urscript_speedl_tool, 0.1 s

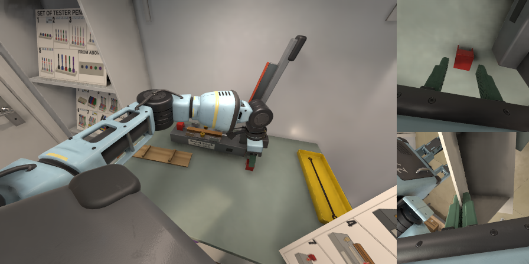R 398 203 -73, -47 87 -16, 82 50 28, 3. L 216 425 353, 14 99 -5, 29 0 96, 48. Base. Head 37 39. Camera 484, 0 63 78, 100 0 0

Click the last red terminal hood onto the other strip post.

speedl(in_tool([0.000, 0.000, 0.000, 0.00, 0.00, 0.00]), a=5) # right
rq_move(254) # right
speedl(in_tool([0.009, 0.000, 0.075, 0.00, 0.00, 0.00]), a=5) # left
rq_move(143) # left
set_base([0.000, 0.000, 0.00])
set_head([0.00, 0.00])
